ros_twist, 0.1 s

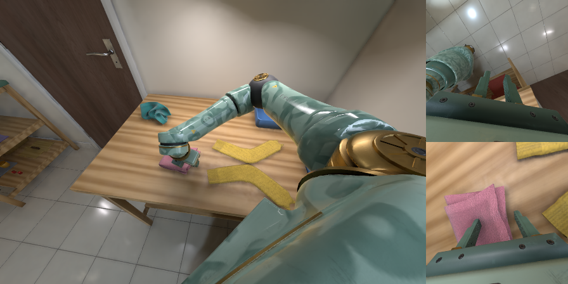R 478 -183 20, 25 -24 -94, -88 -45 -12, 73. L 445 344 190, 1 -1 -100, 100 0 1, 30. Base. Head -40 49. Camera 160 -50 509, 50 -43 -75, -64 -76 0

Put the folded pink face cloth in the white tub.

right_twist: {linear: {x: 0.000, y: 0.000, z: 0.000}, angular: {x: -0.01, y: -0.02, z: -0.01}}
right_gripper: {position: 0.033}
left_twist: {linear: {x: 0.000, y: 0.000, z: 0.000}, angular: {x: 0.00, y: 0.00, z: 0.00}}
left_gripper: {position: 0.030}
cmd_vel: {linear: {x: 0.000, y: 0.000}, angular: {z: 0.00}}
head: {pan: 0.00, tilt: 0.00}
